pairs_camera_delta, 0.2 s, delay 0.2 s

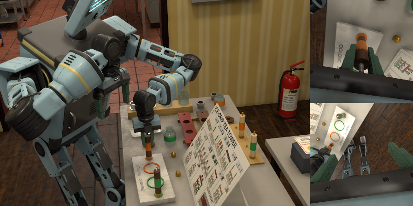R -133 14 1282, 6 87 48, -60 42 -68, 110. L -29 169 1670, 5 87 49, 98 -14 14, 24. Base. Camera 1055, -6 -87 -48

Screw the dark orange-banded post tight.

R: position x=+0 y=+0 z=+0 | L: position x=+0 y=+0 z=+0 rotation rx=+2.2 ry=+42.7 rz=+23.4 grip=-10 | base forward=+0 left=+0 turn_left=+0.0
